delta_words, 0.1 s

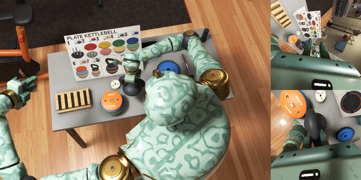R -21 1243 598, 0 100 -1, 20 1 98, 26. L -413 960 455, 32 57 76, 22 -82 52, 26. Base. Camera 1462, 0 92 40, 100 0 0

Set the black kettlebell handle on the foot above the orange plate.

R left 48 up 6 near 27 ccw 8 tipleft 1 close 25 L up 1 near 1 tipaway 0 B500500500
